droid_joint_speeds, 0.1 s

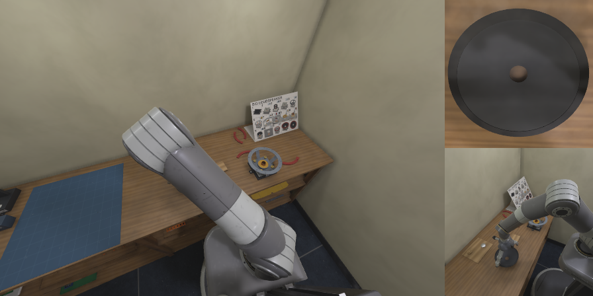R joints -55 41 -32 112 24 43 72, 502 240 82, 0 0 -100, 12 -99 0, 152, tips 0 -111 163, 30 109 165, 0 109 165, -30 110 165. Torso joints 818. Base. Camera 16 141 864, 64 -13 -75, -20 -98 0

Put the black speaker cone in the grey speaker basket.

[0.06, 0.10, 0.09, 0.01, 0.13, -0.14, -0.03, 0.00, 0.000, 0.000, 0.000, 0.000, 0.000, 0.000, 0.000, 0.000, 0.000, 0.000, 0.000, 0.000, 0.000, 0.000, 0.000, 0.00]
